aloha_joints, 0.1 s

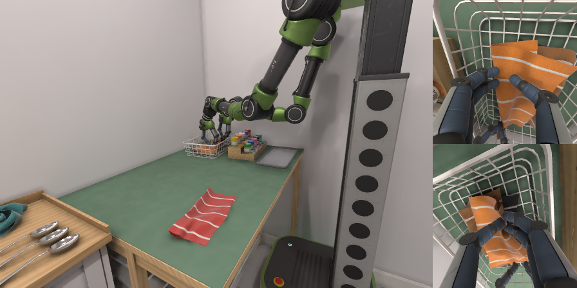R joints -3 8 98 -10 -60 -165, 608 -211 852, 12 1 -99, -98 17 -12, 0, tips 0 -8 146, 12 5 147, -12 4 147. L joints -28 29 69 -12 -70 -149, 608 -56 842, -17 -6 -98, 99 1 -17, 16, tips 0 16 144, 12 -17 146, -12 -16 146. Torso joints 632. Base. Camera -1 914 1127, 49 -83 -25, -86 -50 -4
[-0.491, 0.507, 1.205, -0.217, -1.222, -2.593, 0.13, 0.000, 0.016, 0.144, 0.012, -0.017, 0.146, -0.012, -0.016, 0.146, -0.050, 0.142, 1.711, -0.167, -1.048, -2.884, 0.00, 0.000, -0.008, 0.146, 0.012, 0.005, 0.147, -0.012, 0.004, 0.147, 0.632, 0.000, 0.000, 0.000]

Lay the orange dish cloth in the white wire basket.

[-0.487, 0.529, 1.181, -0.159, -1.255, -2.605, 0.16, 0.000, 0.019, 0.145, 0.012, -0.018, 0.147, -0.012, -0.019, 0.146, -0.050, 0.157, 1.709, -0.166, -1.061, -2.887, 0.00, 0.000, 0.011, 0.136, 0.012, -0.009, 0.140, -0.012, -0.012, 0.139, 0.632, 0.000, 0.000, 0.000]
